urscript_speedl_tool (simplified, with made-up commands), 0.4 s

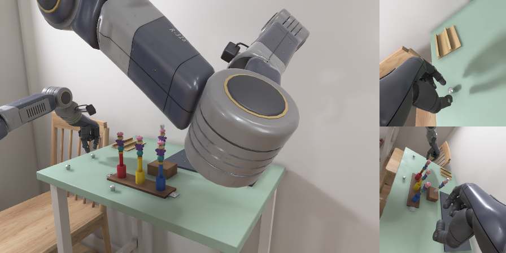R 61 149 626, -11 98 14, -63 -17 75, 14, tips 17 27 106, 17 67 108, 6 44 74, -10 40 66, -21 39 59. L -355 347 966, 1 100 3, -33 4 -94, 12, tips 15 -28 125, 15 -66 126, 6 -44 74, -10 -40 66, -22 -39 60. Base. Camera 391, 1 26 97, 100 -2 0

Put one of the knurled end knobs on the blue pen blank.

right: speedl(in_tool([0.000, 0.000, 0.000, 0.00, 0.00, 0.00]), a=5)
right: rq_move(218)
right: set_thumb([0.000, 0.000, 0.000])
right: set_index([0.000, 0.000, 0.000])
right: set_middle([0.000, 0.000, 0.000])
right: set_ring([0.000, 0.000, 0.000])
right: set_little([0.000, 0.000, 0.000])
left: speedl(in_tool([-0.002, -0.002, 0.004, -0.01, -0.02, -0.03]), a=5)
left: rq_move(222)
left: set_thumb([0.000, 0.000, 0.000])
left: set_index([0.000, 0.000, 0.000])
left: set_middle([0.000, 0.000, 0.000])
left: set_ring([0.000, 0.000, 0.000])
left: set_little([0.000, 0.000, 0.000])
set_base([0.000, 0.000, 0.000])
